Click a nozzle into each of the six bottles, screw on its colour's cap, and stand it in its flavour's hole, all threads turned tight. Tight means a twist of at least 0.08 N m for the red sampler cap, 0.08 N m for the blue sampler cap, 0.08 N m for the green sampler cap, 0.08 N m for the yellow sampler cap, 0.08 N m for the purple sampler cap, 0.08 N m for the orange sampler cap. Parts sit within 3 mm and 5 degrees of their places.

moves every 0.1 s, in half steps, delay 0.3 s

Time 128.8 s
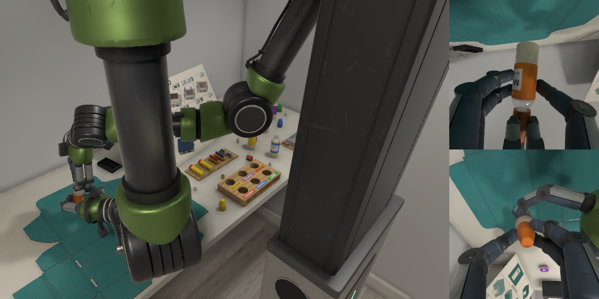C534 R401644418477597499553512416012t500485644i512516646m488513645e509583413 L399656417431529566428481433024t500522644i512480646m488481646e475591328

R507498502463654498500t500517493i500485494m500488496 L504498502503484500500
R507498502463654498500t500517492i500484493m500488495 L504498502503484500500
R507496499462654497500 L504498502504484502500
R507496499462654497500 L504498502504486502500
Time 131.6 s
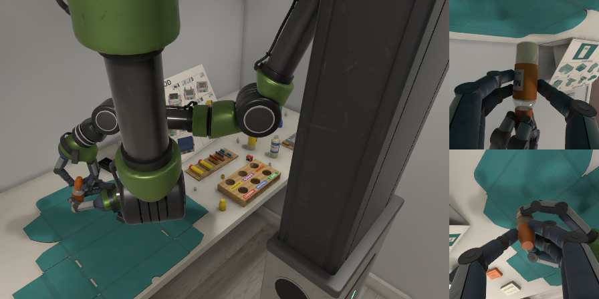C534 R401644417476597500596524514012t500486644i512513645m488516646e518586418 L399656417408524530467491406024t500523645i512480646m488482646e469590351

R501496499500504500500 Lt500494498i500505499m500504499
L503498500496500501500t500501500i500499500m500499500
R501498499499504501500 L509498498496500501500t500501500i500498500m500498500
R503498500 L540490488t500502500i500496500m500496500
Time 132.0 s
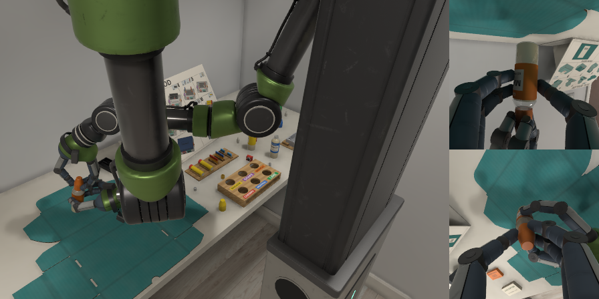C534 R401644417476597500596524513012t500486644i512513645m488516646e518586418 L399656417408524530467491406025t500523645i512480646m488482646e469590351

R503494500500500500500t500514494i500491496m500484493 L578480476t500503500i500496500m500496500
R504476502t500510497i500493498m500486495 L609472466503500500500t500510500i500490500m500486500
R511454506 L617468462t500508500i500490500m500488500
R530442530500498497500 L589476468t500505500
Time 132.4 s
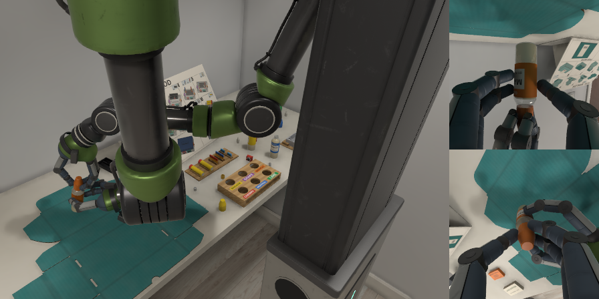C534 R401644417476597500596524511012t500485644i512513645m488516646e518586418 L402655417407524529467489406031t500526645i512478646m488479646e469590351

R554442559t500512496m500487495 L552484480503500500500m500497500
R577456592500496494500t500514494i500492496m500486494
R593472612500496494500t500516493i500490496m500485493 L506498500
R604486624502494493500t500518492i500488495m500483492 L488500514
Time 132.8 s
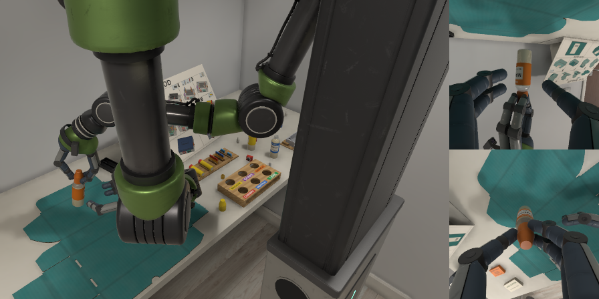C534 R403638419477597500596523512013t500484645i512514646m488515646e519587418 L418651412408524530467490406049t500534645i512468646m488467646e472591341

R610494627502494493500 L467502527
R615496625500494492500 L443502544
R621498619500494492500 L424506553
R629498607500494492500 L412506564
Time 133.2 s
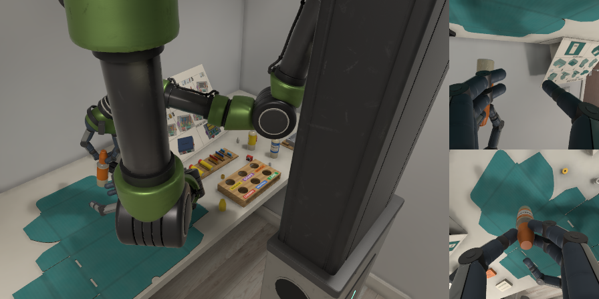C534 R416633436479598499597520514012t500485644i512514646m488514646e528589421 L418651412408524530467491406050t500534645i512467646m488467646e472591340

R638498593502494490500 L409508563
R649498576502494490500 L421506555
R657498560502494490500 L438504542
R663498547502494490500 L462500526
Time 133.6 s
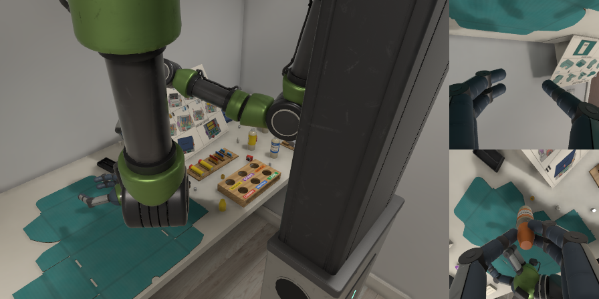C534 R435633454483599499597517517012t500485644i512514646m488514646e538591422 L406652420407523530467491406050t500534645i512467646m488467646e471591349

R665498540502492487500
R667498535502494487500
R665498534502494487500
R667498535502494490500
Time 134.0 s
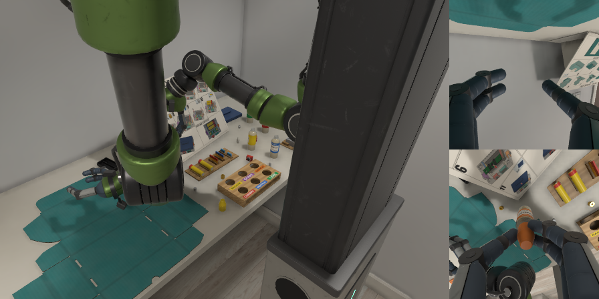C534 R459633465488599499597512521012t500485644i512514646m488514646e549591417 L397653427407523530467491406050t500534645i512467646m488467646e468589360

R665498537502494490500
R665500537502494490500
R667500535501494489500
R665502534
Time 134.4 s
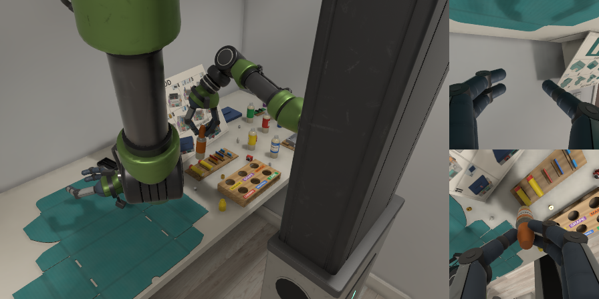C534 R484633470493600500597507524012t500485644i512514646m488514646e556590407 L396653428407523530467491406050t500534645i512467646m488467646e467588361

R663506534500496492500
R640526530500496492500
R611548521
R572562514
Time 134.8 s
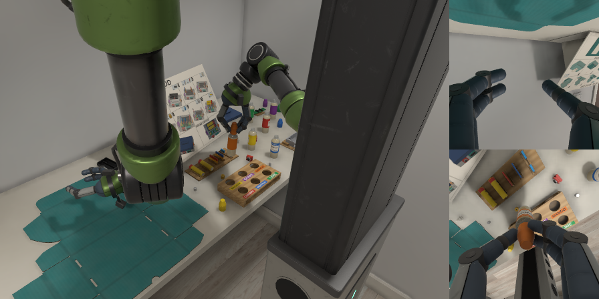C534 R509633476496600500596503527012t500485644i512514646m488514646e554589400 L396653428407523530467491406050t500534645i512467646m488467646e467588361

R538562506
R517544501
hold
hold
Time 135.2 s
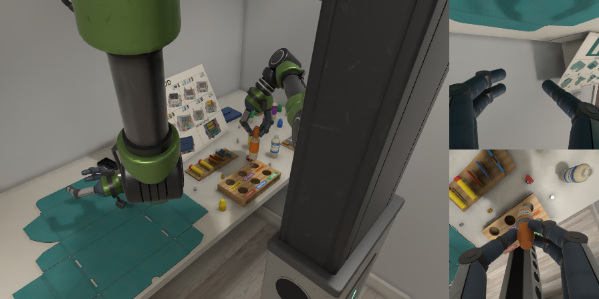C534 R526640480499600500596501529012t500485644i512514646m488514646e549589399 L396653428407523530467491406050t500534645i512467646m488467646e467588361

hold
hold
hold
hold
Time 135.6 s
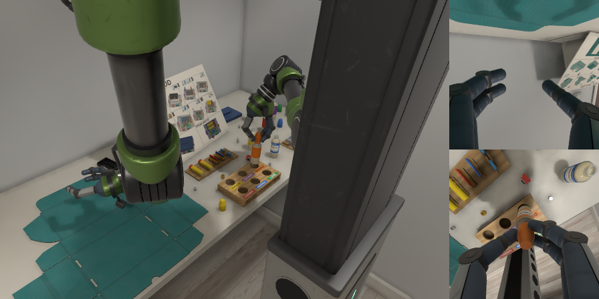C534 R527644480500600500596500529012t500485644i512514646m488514646e548589399 L396653428407523530467491406050t500534645i512467646m488467646e467588361

hold
R497498497 L500500497
Ri500489496m500483492
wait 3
R500502497499500499500
R499506499
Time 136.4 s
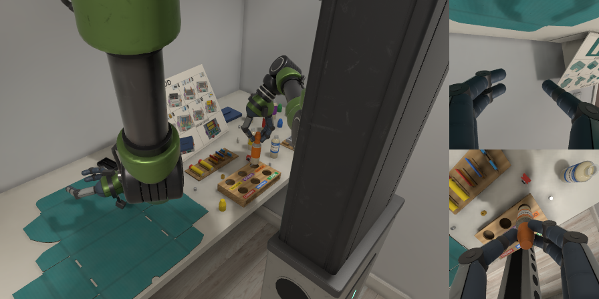C534 R527644480500600500596500529012t500485644i512514646m488514646e549589399 L396653428407523530467491406050t500534645i512467646m488467646e467588361

R499512499
R500516500
R501516499
R501516499
R500516497
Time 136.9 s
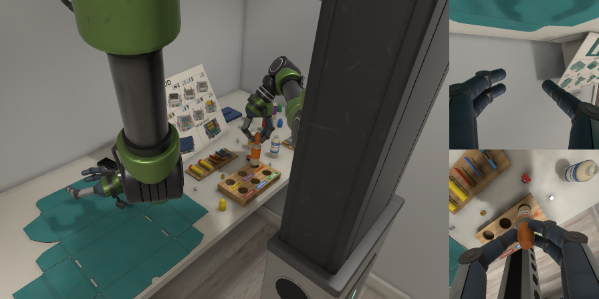C534 R527645480501600499596500529012t500485644i512514646m488514646e549590399 L396653428407523530467491406050t500534645i512467646m488467646e467588361

R500518497
R500520497
R501522499
R501524499
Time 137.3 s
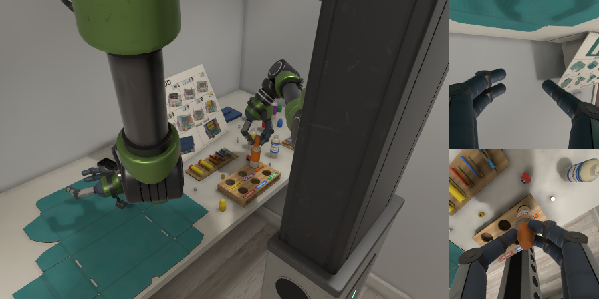C534 R527648480501600499596500529012t500485644i512514646m488514646e549590399 L396653428407523530467491406050t500534645i512467646m488467646e467588361

R501522499
R500518497
R500512497
hold
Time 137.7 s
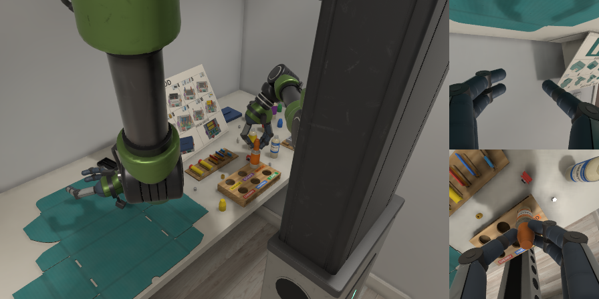C534 R527651480501600499596500529012t500485644i512514646m488514646e549590400 L396653428407523530467491406050t500534645i512467646m488467646e467588361

hold
hold
Rt500513494i500492497m500487494 L491470505
R501500499500502500500t500505498i500497499m500495498 L482438513
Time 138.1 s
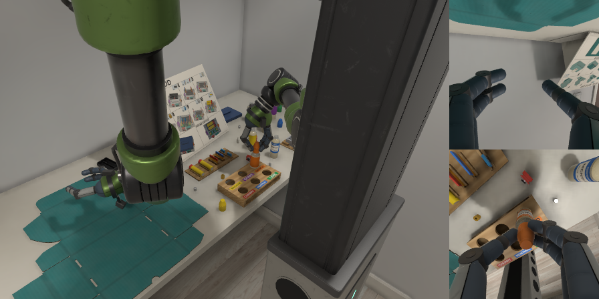C534 R527654480501600499596500529012t500485644i512514646m488514646e549590400 L396653428407523530467491406050t500534645i512467646m488467646e467588361

R501500499500504500500t500499500i500501500m500501500 L469398525
R501498499t500498500i500502500m500502500 L462368532
R500488497t500497500i500503500m500503500 L457350536
R500476497500498500500t500496500i500504500m500504500 L455340540
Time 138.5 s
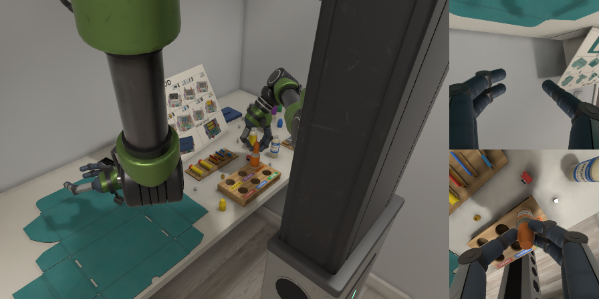C534 R527654480501600499596500528013t500484644i512514646m488515646e549590400 L395648429408524530467491406050t500534645i512467646m488467646e467589359

R500456497500496500500t500495500i500506500m500505500 L455338540
R499438499t500496501 L455340540
R492428497 L460362533
R479420495m500501501 L469392525
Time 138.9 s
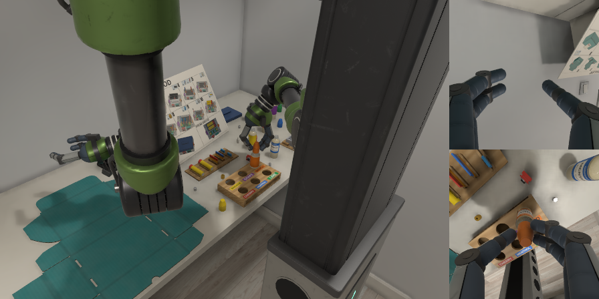C534 R527652480501600499596500527021t500480645i512518646m488519646e549590399 L388626435408524530467491406050t500534645i512467646m488467646e467590355

R451414490t500499500 L481432515
R426406486
R405402484
R395400482
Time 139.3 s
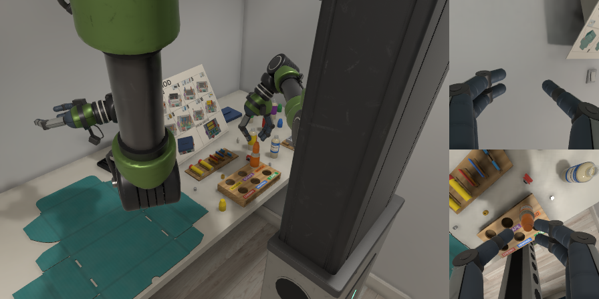C534 R525642480501600499596500529028t500477645i512522646m488522646e549590399 L382606441408524530467491406050t500534645i512467646m488467646e465589358

R391402480
R392404482
R406418482
R427436485
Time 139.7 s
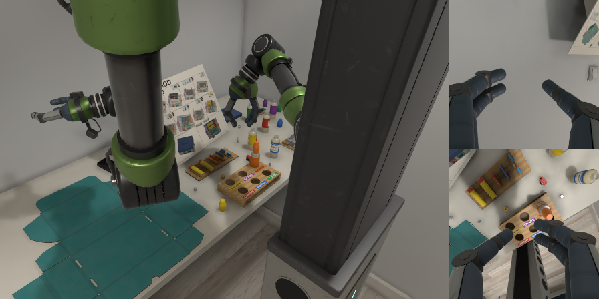C534 R511627478501600499596499529029t500476645i512522646m488522647e552590402 L382603441408524530467491406050t500534645i512467646m488467646e465589359

R455460489
R478478493
hold
hold
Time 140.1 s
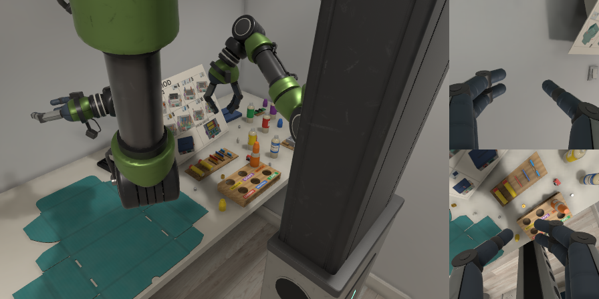C534 R497615476501600499596499529029t500476645i512522646m488522647e552591410 L382603441407524530467491406050t500534645i512467646m488467646e465589359

hold
hold
B500498500
B499493500
B497486500
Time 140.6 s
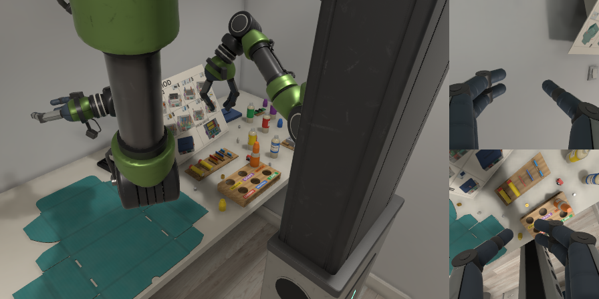C534 R495613475501600499596500529029t500476645i512522646m488522647e551591412 L382603441407523530467491406050t500534645i512467646m488467646e465589359

B495477500
B493469500
B492462500
L508496503 B491455500
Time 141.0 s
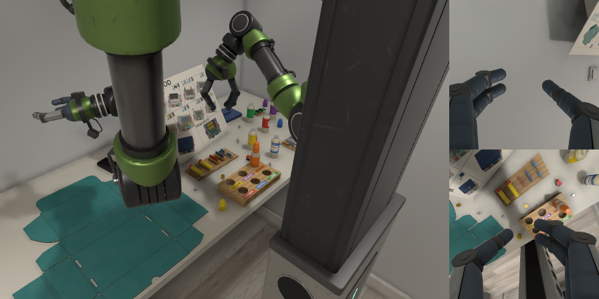C534 R496613477501600499596499529029t500476645i512522646m488522647e553591414 L383603442408524530467491406050t500534645i512467646m488467646e467589360

B490449500
B488444500
B487441500
B487437500
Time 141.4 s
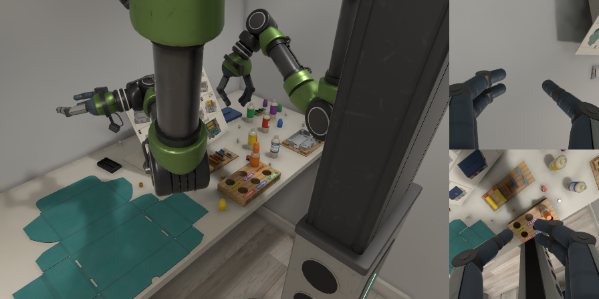C534 R509613485501600499596500529029t500476645i512522646m488522647e566591422 L396603451408523530467491406050t500534645i512467646m488467646e480589369

B486434500
B486431500
B485431500
B486431500
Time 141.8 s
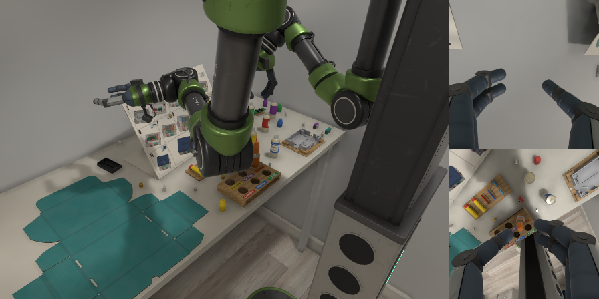C534 R530613500501600499596499529029t500476645i512522646m488522647e586591436 L416603465408524530467491406050t500534645i512467646m488467646e500589383

B486432500
B486434500
B486437500
B487441500
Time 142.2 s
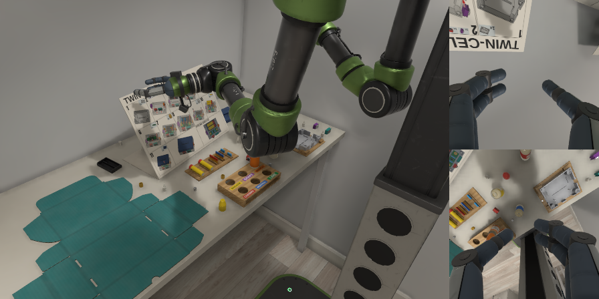C534 R554613517501600499596500529029t500476645i512522646m488522647e610591453 L441603482407523530467491406050t500534645i512467646m488467646e524589400

B489445500
B490451500
B491457500
B493464500
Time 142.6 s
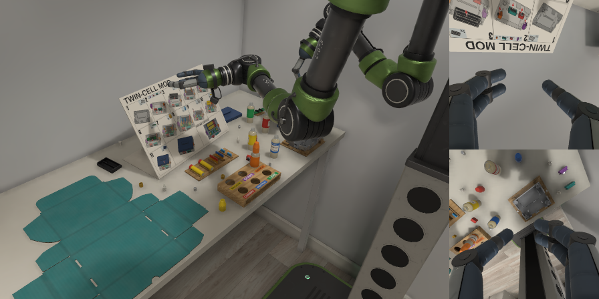C534 R576613532501600499596500529029t500476645i512522646m488522647e632591468 L463603498407523530467491406050t500534645i512467646m488467646e546589415

B494471500
B496479500
B497486500
hold
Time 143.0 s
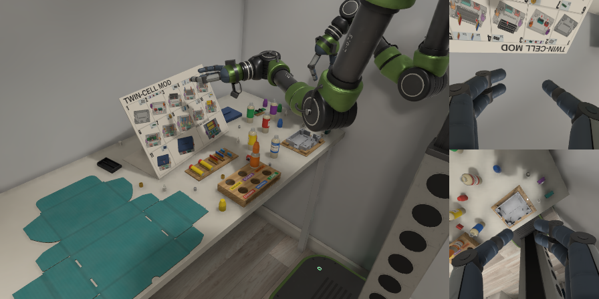C534 R592613543500600499596500529029t500476645i512522646m488522647e647591479 L479603509407523530467491406050t500534645i512467646m488467646e562589426

hold
hold
hold
hold
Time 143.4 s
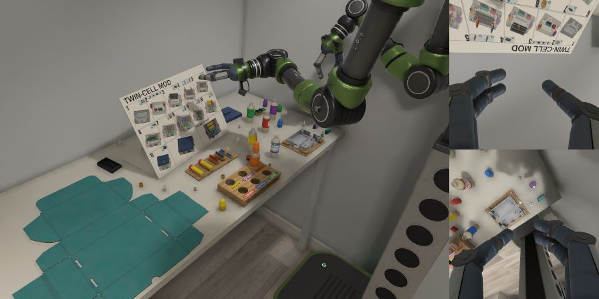C534 R597613547500600499596500529029t500476645i512522646m488522647e653591483 L484603512407523530467491406050t500534645i512467646m488467646e567589430

hold
hold
R501504499 L501504499
R500516497e499516501 L500516497e499516501
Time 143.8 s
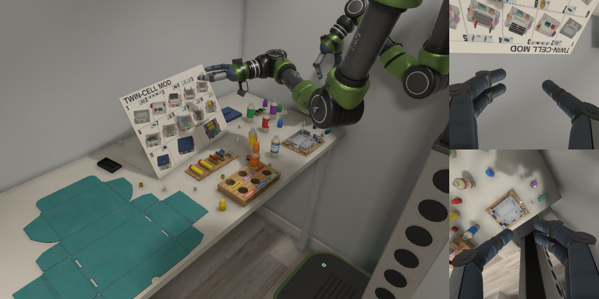C534 R596613546501600499596499529029t500476645i512522646m488522647e653591483 L483603512408524530467491406050t500534645i512467646m488467646e567589430

R499530496e499532501 L499530496e499532501
R500544497e499548501 L500546497e500548500
R500556497e500556500 L500558497e500554500
R501566499e501558499 L501566499e499558501
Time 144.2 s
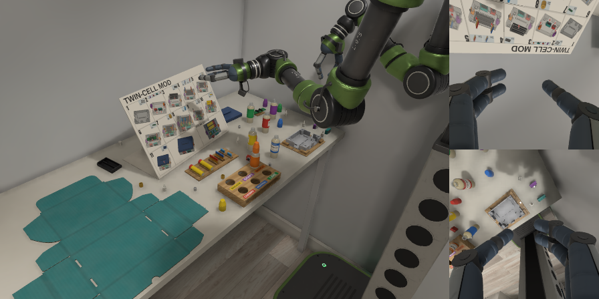C534 R597614546501600499596500529029t500476645i512522646m488522647e653591483 L484604512407523530467491406050t500534645i512467646m488467646e567589430

R501570499e502560496 L501568499e499558501
R501566499e501560499 L501564499e499558501
R500562497e500558500 L500560497e499558501
R500556497e499558501 L500556497e499558501
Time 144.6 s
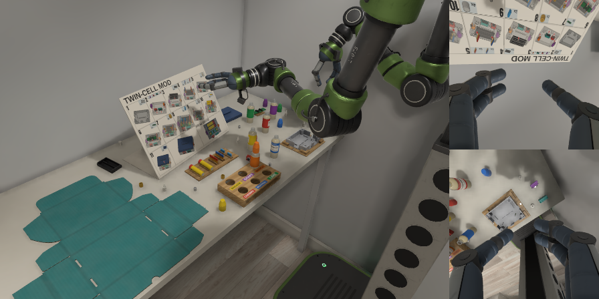C534 R597622546501600499596500529029t500476645i512522646m488522647e653599483 L483612512407523530467491406050t500534645i512467646m488467646e567597430

R500556497e499558501 L500556497e500558500
R501554499e499558501 L500554497e500558500
R501554499e499558501 L501556499e500558500
R501556499e499558501 L501556499e499558501
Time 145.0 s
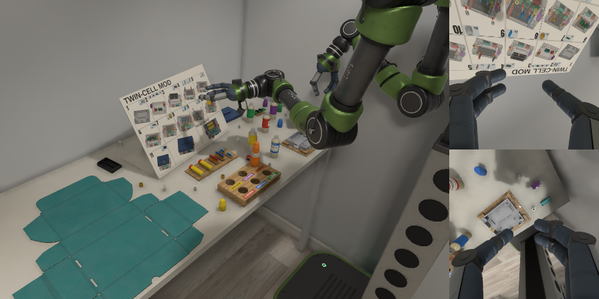C534 R597632546501600499596500529029t500476645i512522646m488522647e653608482 L484622512407523530467491406050t500534645i512467646m488467646e567606430

R500556497e499558501 L501558499e499558501
R500556497e499558501 L500556497e500558500
R500558497e500558500 L500556497e500558500
R501556499e500558500 L500556497e500558500
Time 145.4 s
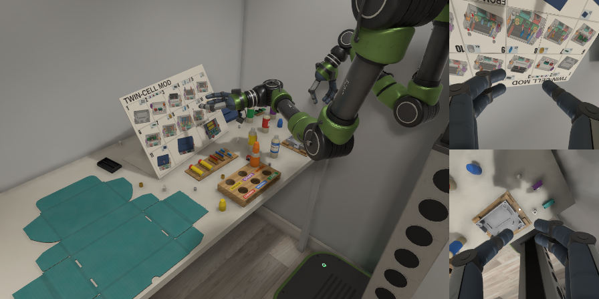C534 R597641546501600499596500529029t500476645i512522646m488522647e653617482 L483631512407523530467491406050t500534645i512467646m488467646e567614430

R501554499e499558501 L501554499e500558500
R501554499e499558501 L501556499e500558500
R500552497e498558504 L501552499e500558500
R500546497e497558506 L500544497e500558500
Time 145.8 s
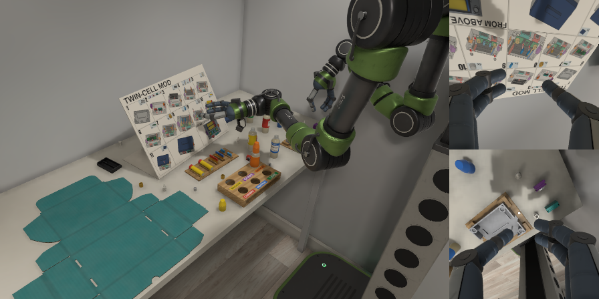C534 R597650546501600499596500529029t500476645i512522646m488522647e653626482 L483640512407523530467491406050t500534645i512467646m488467646e567623430

R500532497e497546506 L500532497e500546500
hold
hold
R501502499
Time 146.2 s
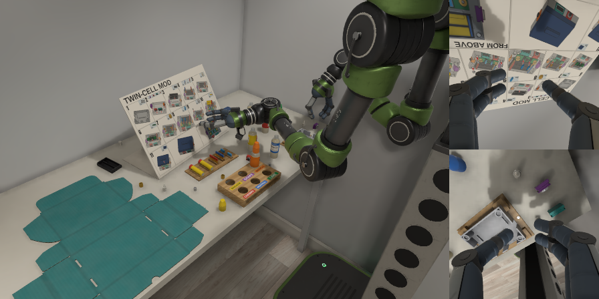C534 R597658546501600499596500529029t500476645i512522646m488522647e653635482 L484648512408523530467491406050t500534645i512467646m488467646e567632430

hold
hold
R492488494511490506500t500494500i500507500m500506499 L491498481497500494500t500495500i500505500m500505500
R482474486526478514500t500490500i500511500m500511499 L478498461494502487500t500489500i500511500m500511500
R471458480546462524500m500510500 L461496430489504473500t500489500i500511500m500511500
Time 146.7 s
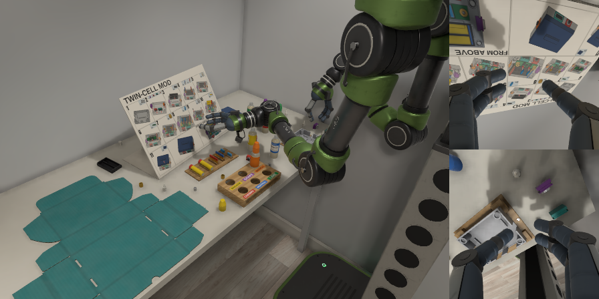C534 R597660546501600499596500529029t500476645i512522646m488522647e653638483 L483650512407523530467491406050t500534645i512467646m488467646e567636430

R464450476564448529500 L448496407482504459500t500496500i500503500m500503500
R462446473579438534500 L435492389476506444500t500498500i500501500m500502500
R459446472589434536500t500499500 L428492382471508429500t500496499i500503499m500503499
R459452472596432535500 L423492376467510419500t500488497i500510498m500510498
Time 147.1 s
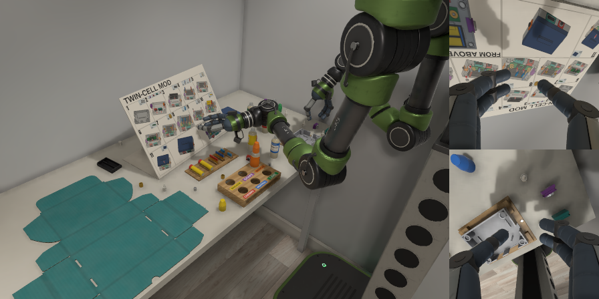C534 R594657546495599509593501537045t500468645i512531646m488530646e655638480 L481650508409530530466490406033t500525645i512475646m488475646e567636426

R460458474602432532500 L421492374465512413500t500499500i500501500m500501500
R463468477605432529500 L419500371463512412500t500493498i500505499m500506499
R464474478608434527500 L417508373461514412500t500505502i500497502m500497502
R463480480609436523500 L421526377462512413500m500498501
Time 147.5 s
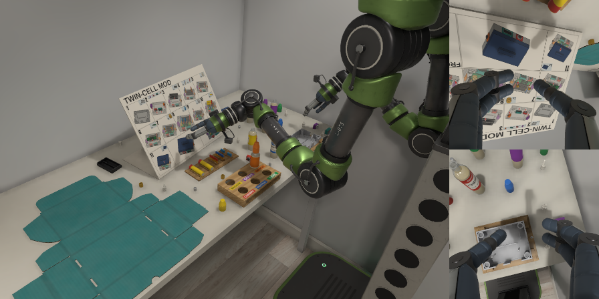C534 R587649542469584544576494565049t500466645i512533646m488533647e667634466 L470650490426562526460490409023t500520644i512479645m488480646e565637422

R460482480612438520500 L426544386464512419500
R456486478614440516500 L437558398470510430500i500499500
R454490479615442514500 L448566412477508445500m500499500
R454494479617444510500 L465564437485504465500
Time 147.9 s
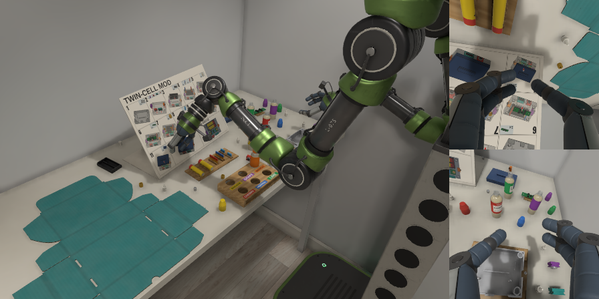C534 R581644540439546565553463576050t500466645i512533646m488533647e680626454 L458652471464592514450494414022t500520645i512480646m488481646e550633428

R453496481617446507500 L479556459491502481500
R451498482617448505500 L490538480
R450500483617448502500
R448502485620450499500 L500506497500500500500
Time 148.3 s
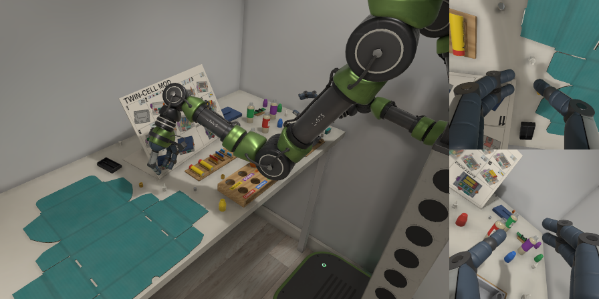C534 R573641537417503556536426556050t500466645i512533646m488533647e683624451 L450662457496600502445499417026t500522645i512479646m488479647e535627430

R447502486621450496500
R446502484619452495500
R444502483619452492500
R443504482619452492500
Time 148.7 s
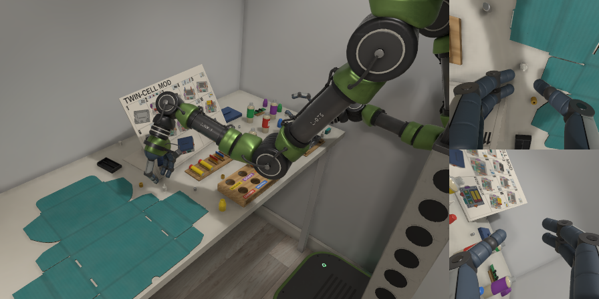C534 R565640534406475524528405511050t500466645i512533646m488533647e676628456 L449667454500600500444500417026t500522645i512479646m488479647e534627429

R440504481620452489500
R437506481620452489500
R436508480620454489500
R436512480620454489500
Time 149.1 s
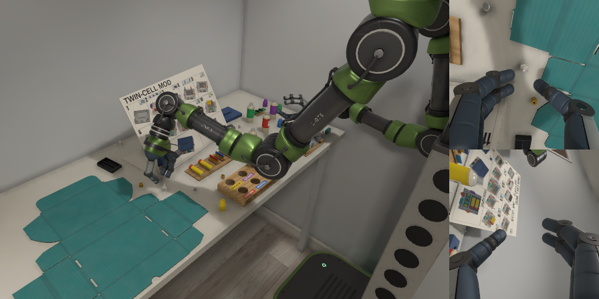C534 R556640531405476483529414459050t500466645i512533646m488533647e668634465 L449667454500600500444500417026t500522645i512479646m488479647e534627429

R439514480618454488500
R437520478611458489500
R439526477598462489500
R447534480573472494500
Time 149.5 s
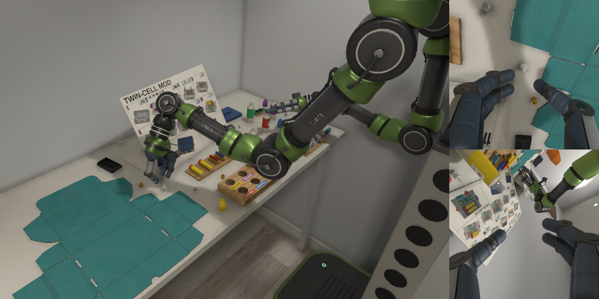C534 R546642527412503452541451423050t500466645i512533646m488533647e660637477 L449667454500600500444500417026t500522645i512479646m488479647e534627429

R461538484545482497500
R478532490523492498500
hold
hold
